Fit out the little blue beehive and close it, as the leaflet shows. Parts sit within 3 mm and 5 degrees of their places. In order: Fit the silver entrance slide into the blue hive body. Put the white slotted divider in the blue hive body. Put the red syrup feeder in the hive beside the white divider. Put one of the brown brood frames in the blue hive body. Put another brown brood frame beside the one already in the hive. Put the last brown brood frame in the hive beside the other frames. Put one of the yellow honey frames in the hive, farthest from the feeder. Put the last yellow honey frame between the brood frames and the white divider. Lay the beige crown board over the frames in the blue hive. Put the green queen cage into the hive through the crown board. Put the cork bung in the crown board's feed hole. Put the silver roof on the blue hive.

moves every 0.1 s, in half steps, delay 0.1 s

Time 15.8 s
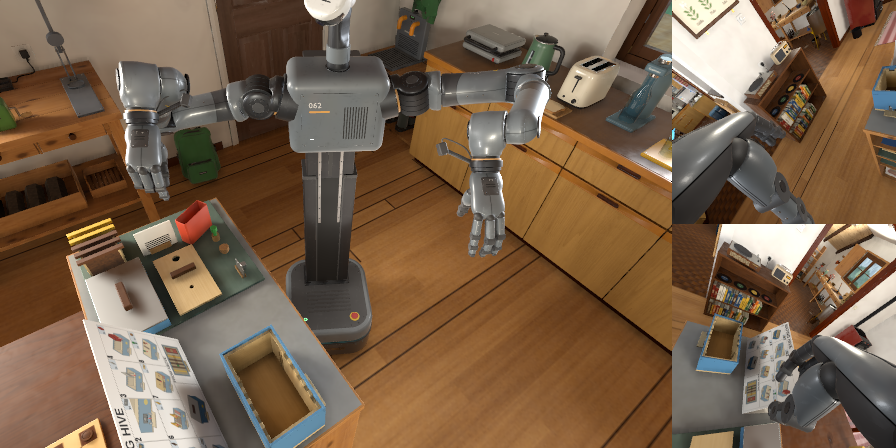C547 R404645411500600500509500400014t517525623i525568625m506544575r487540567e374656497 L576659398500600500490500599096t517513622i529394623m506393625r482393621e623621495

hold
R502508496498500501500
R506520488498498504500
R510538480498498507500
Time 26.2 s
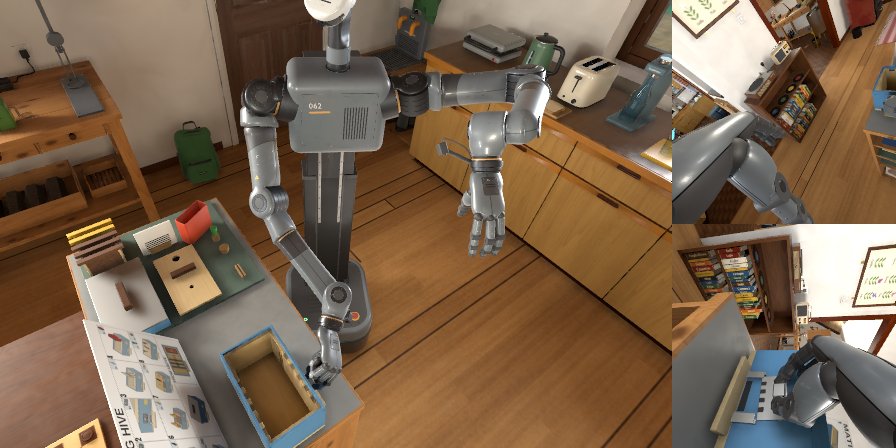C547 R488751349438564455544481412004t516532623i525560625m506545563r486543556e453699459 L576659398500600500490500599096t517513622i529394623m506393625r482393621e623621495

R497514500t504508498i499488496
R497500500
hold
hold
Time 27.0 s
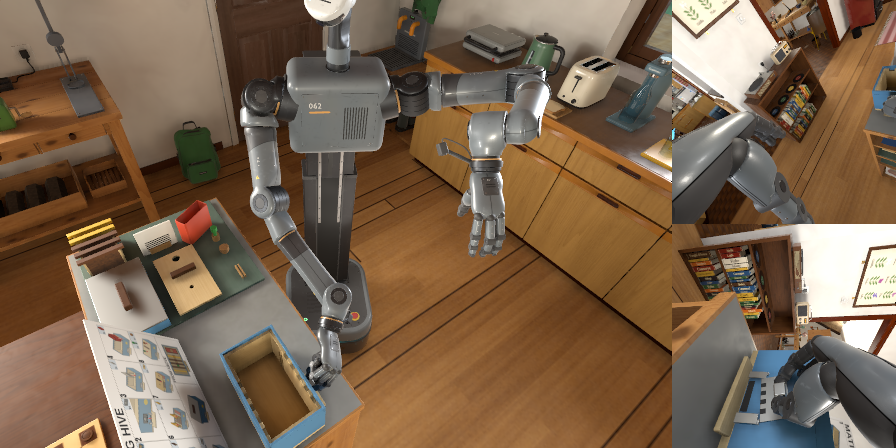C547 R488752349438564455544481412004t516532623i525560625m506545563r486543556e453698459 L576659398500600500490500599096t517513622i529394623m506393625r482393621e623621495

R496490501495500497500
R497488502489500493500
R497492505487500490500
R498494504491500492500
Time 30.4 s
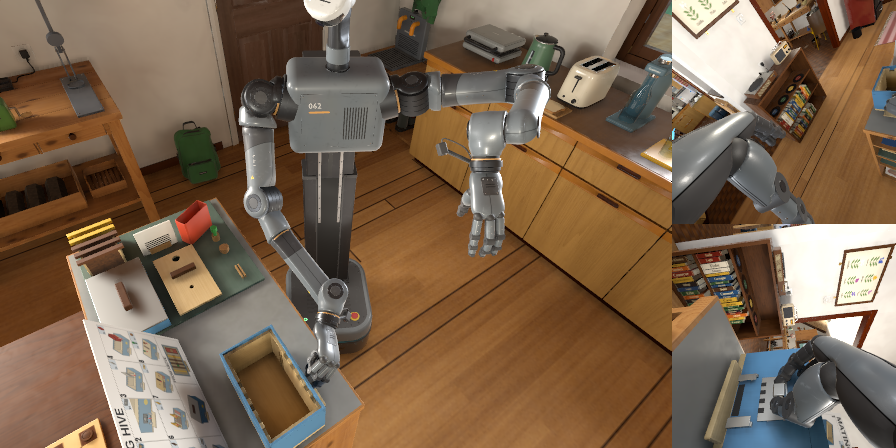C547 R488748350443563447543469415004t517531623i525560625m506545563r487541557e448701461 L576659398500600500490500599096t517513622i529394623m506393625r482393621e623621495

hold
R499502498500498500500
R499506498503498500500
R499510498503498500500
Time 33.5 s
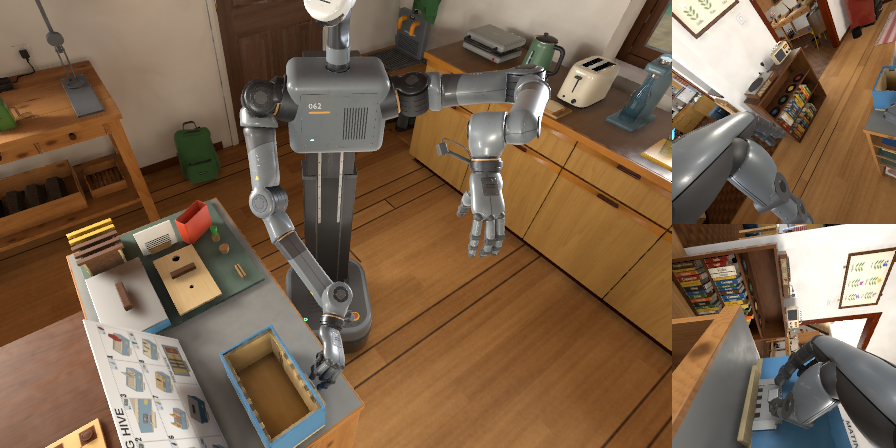C547 R493755353444564447545470416008t517529624i525562625m506545563r487541557e452701462 L576659397500600500490500599096t517513622i529394623m506393625r482393621e623621495

R488466563515514490500m500500506r500500507
R452472565520518487500m500500506r500499506e453528544
R431476567523520487500m500500506r500500505
R419480569525522486500m500500505
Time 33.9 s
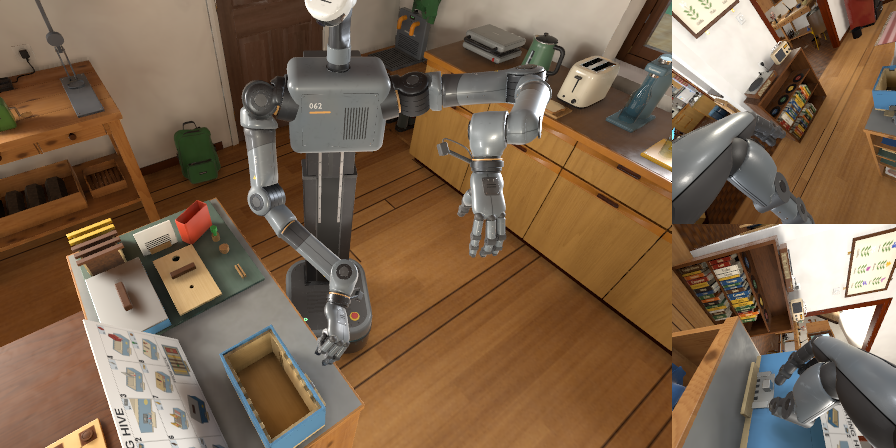C547 R490747369445574462533477408007t517529624i525563625m506544570r487540564e444709474 L576659398500600500490500599096t517513622i529394623m506393625r482393621e623621495

R421480567526524485500m500500504
R422478566526524485500
R423478568524522486500
R421478567523522487500
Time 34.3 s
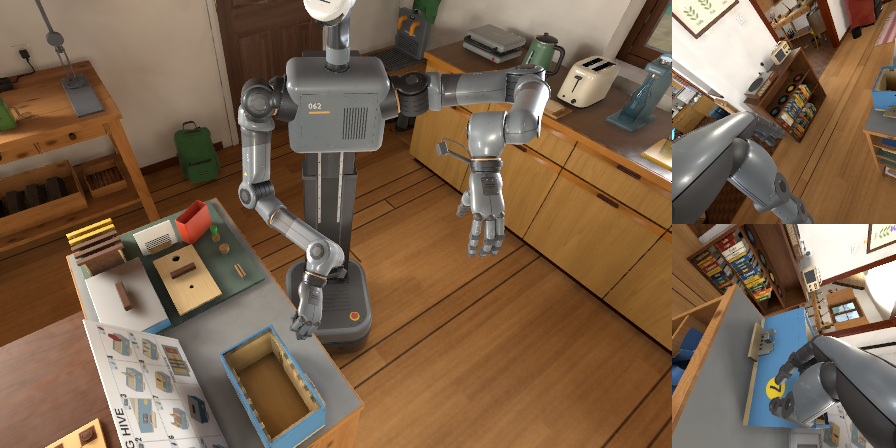C547 R475743383450585483517491402007t517530624i525563625m506544575r487540566e438712484 L576659398500600500490500599096t517513622i529394623m506393625r482393621e623621495

R417480565521520488500
R412484566516516488500
R411486565510512487500e457502565
R411486565507510487500
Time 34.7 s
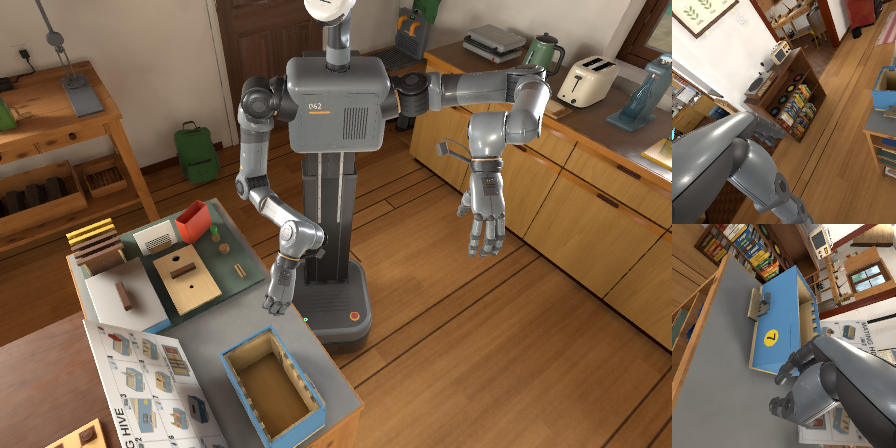C547 R455739400459591504502505400007t517530624i525563625m506544575r487540566e430714500 L576659397500600501490500599096t517513622i529394623m506393625r482393621e623621495

R413486563506508488500
R413486563506508488500
R413486564507506489500
R413486563506506488500
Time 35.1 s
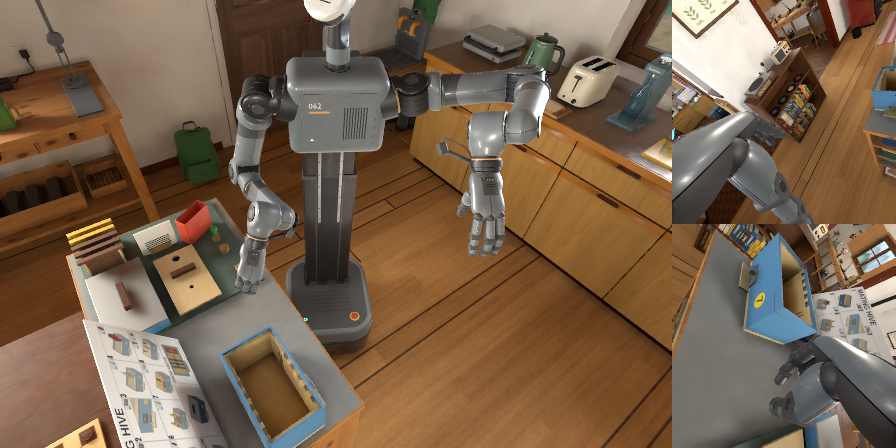C547 R435736415469595510497509400007t517530624i525563625m506544575r487540566e422712517 L576659398500600500490500599096t517513622i529394623m506393625r482393621e623621495

R413486563504508489500
R413488563504508489500
R414488562506508488500
R411488562506506488500
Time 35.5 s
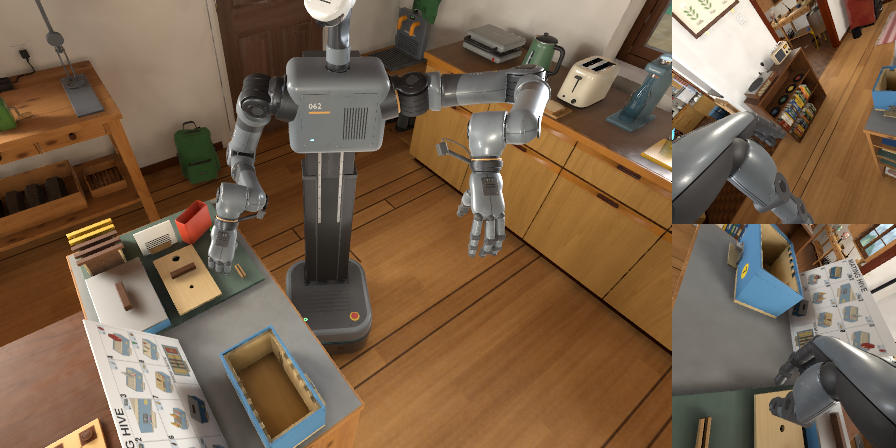C547 R416733429479597514492513401007t517530624i525563625m506544575r487540566e419707533 L576659398500600500490500599096t517513622i529394623m506393625r482393621e623621495

R410488560501504489500
R408490557497498490500
R405492557495492491500
R405494554491490492500
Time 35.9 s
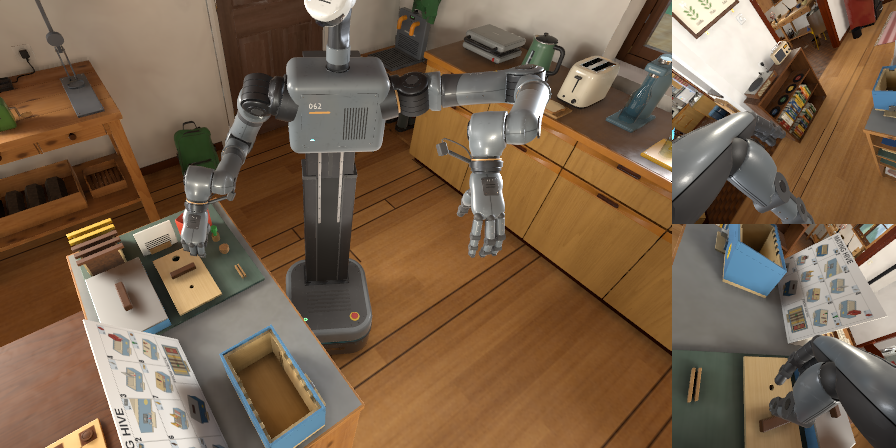C547 R396730443488598515493514401007t517530624i525563625m506544575r487540566e417700546 L576659398500600500490500599096t517513622i529394623m506393625r482393621e623621495

R404496552490490490500
R403496551490488490500
R403496551488488491500
R401496552488488491500
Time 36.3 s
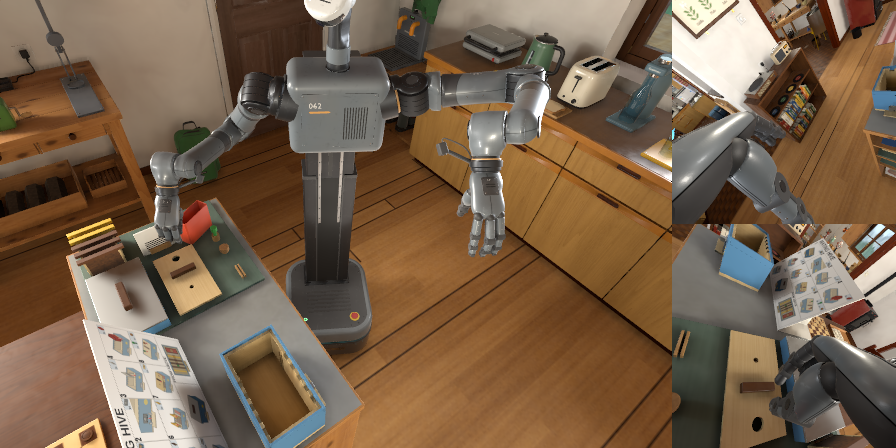C547 R377730453493599508502508400007t517530624i525563625m506544575r487540566e415694552 L576659398500600500490500599096t517513622i529394623m506393625r482393621e623621495

R404496552490488490500
R413500545489490493500
R428508538491492495500
R456514522495494497500
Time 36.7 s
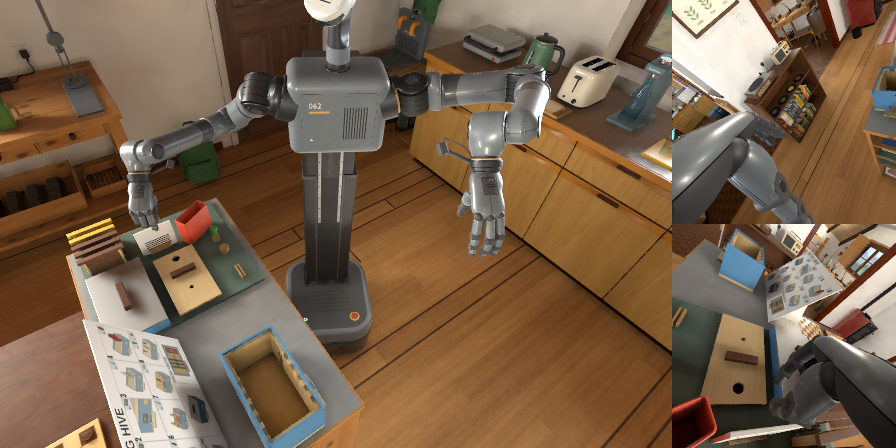C547 R355729465500600498511498401007t517530624i525563625m506544575r487540566e409689553 L576659398500600500490500599096t517513622i529394623m506393625r482393621e623621495

R482516509499498498500
R495510504
hold
hold
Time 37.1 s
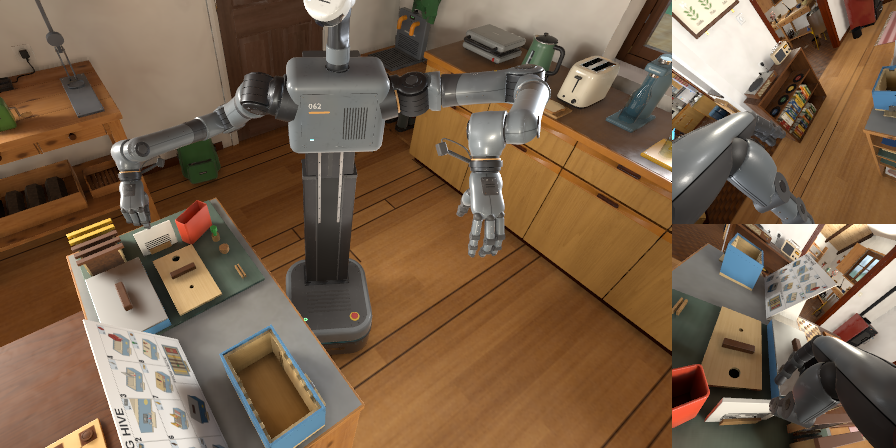C547 R351732467501600496513496401007t517530624i525563625m506544575r487540566e408689553 L576659398500600500490500599096t517513622i529394623m506393625r482393621e623621495

hold
R500514503
R501528507502502499500
R502534509
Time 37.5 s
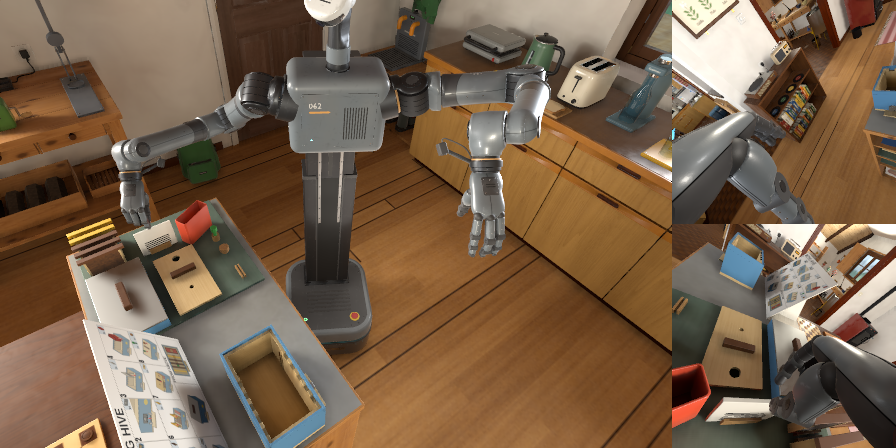C547 R351733468501600496513496401007t517530624i525563625m506544575r487540566e409689553 L576659398500600500490500599096t517513622i529394623m506393625r482393621e623621495

R501534507
R500528503500502500500
R500520500
R502510499
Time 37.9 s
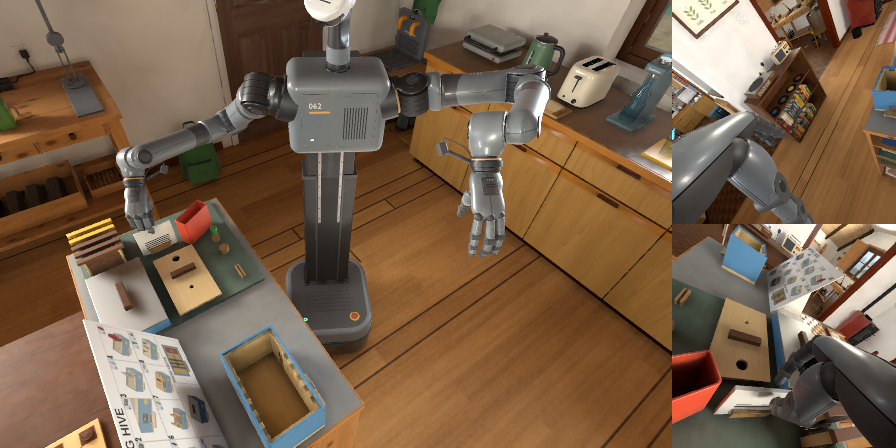C547 R351741469502600497511497401007t517530624i525563625m506544575r487540566e410691552 L576659398500600500490500599096t517513622i529394623m506393625r482393621e623621495

hold
R500500500
hold
Rt500503500i500496500
Rt499505500i499494500
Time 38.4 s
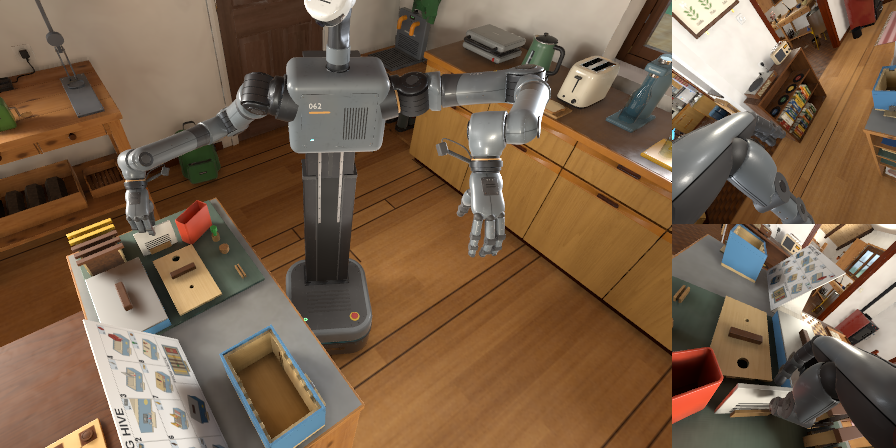C547 R351742469502600497511497401007t517530624i525563625m506544575r487540566e411691552 L576659398500600500490500599096t517513622i529394623m506393625r482393621e623621495

Rt499505500i499493500
Rt500505500i500493500
Rt500505500i499493500
Rt500505500
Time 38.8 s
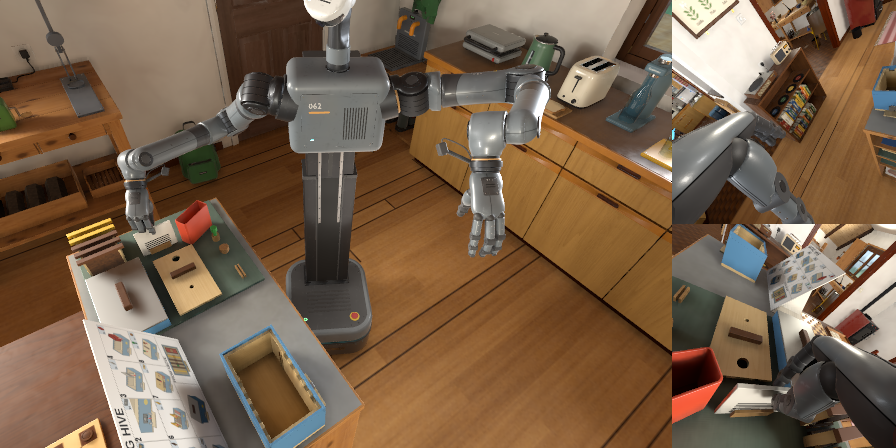C547 R351742469502600497511497401000t517535624i524555626m506544575r487540566e411691552 L576659398500600500490500599096t517513622i529394623m506393625r482393621e623621495

Rt500502499i499495498
Rt501507498i499492497m500500498r500500499
Rt502512496i499490496m500500497r500500497
Rt503514495m500500497
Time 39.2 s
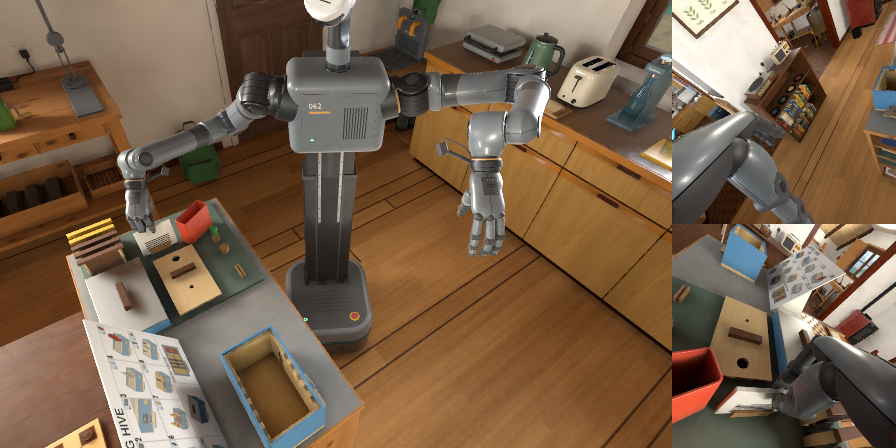C547 R351742469502600497511497401000t515535624i524550625m506544573r487540565e411691552 L576659398500600500490500599096t517513622i529394623m506393625r482393621e623621495

R500498500t503513496m500500497r500500497
R500486500t503512496m500500497r500500497
R500472500m500500497r500500497
R503448498
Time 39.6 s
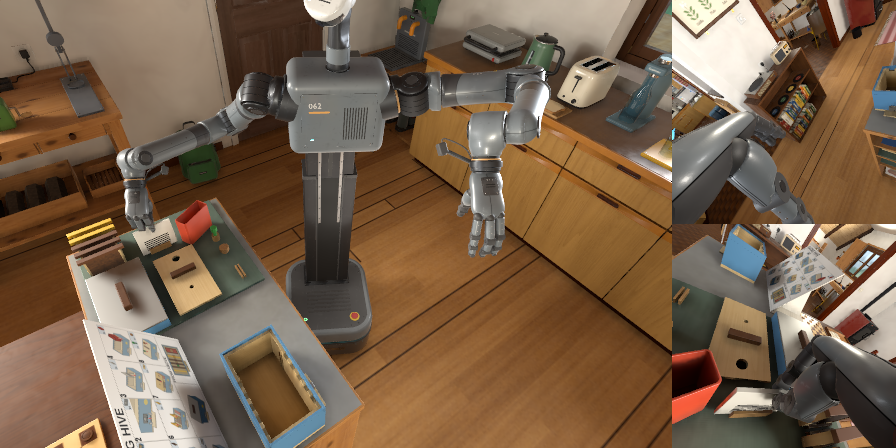C547 R351739469502600497511497401000t515534624i524550625m506544569r487540561e410691553 L576659398500600500490500599096t517513622i529394623m506393625r482393621e623621495

R508430494i499494497m500500497r500500497
R524434479
R541446458500502500500
R556460441502506499500m500500497r500501498
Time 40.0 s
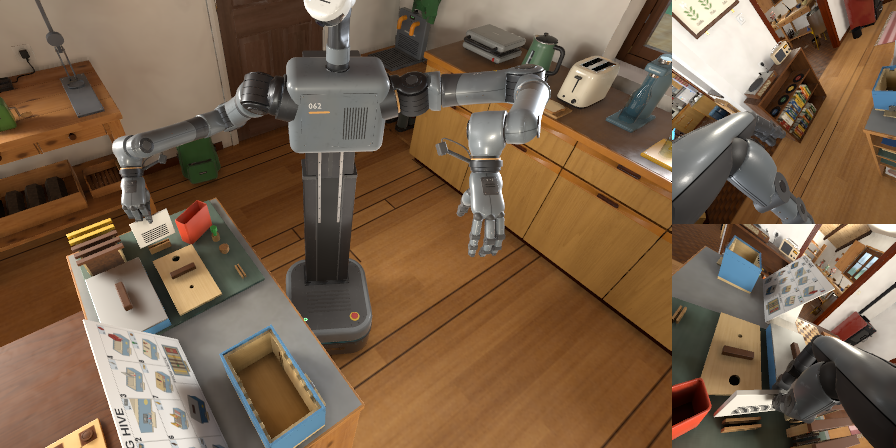C547 R354726465501600497511497401000t515535624i524550625m506544567r487540558e409688554 L576659398500600500490500599096t517513622i529394623m506393625r482393621e623621495

R565474431502506499500
R569478426500506500500e497520474
R569478426498506501500t504513496m500501499r500502499
R570478427500506500500
